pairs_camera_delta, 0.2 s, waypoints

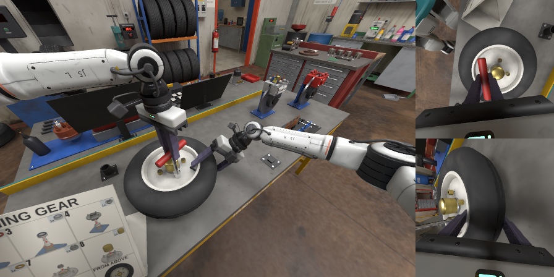R -18 125 586, -70 58 42, 71 45 54, 94. L -113 49 438, 2 75 66, -83 -35 43, 21. Base. Head 0 43. Camera 1367, 0 -73 -68

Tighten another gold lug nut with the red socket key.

R: rotation rx=+0.0 ry=+0.0 rz=+0.0 grip=-10 | L: position x=+0 y=-2 z=+1 rotation rx=+1.0 ry=+5.5 rz=+5.1 grip=+40 | base forward=+0 left=+0 turn_left=+0.0
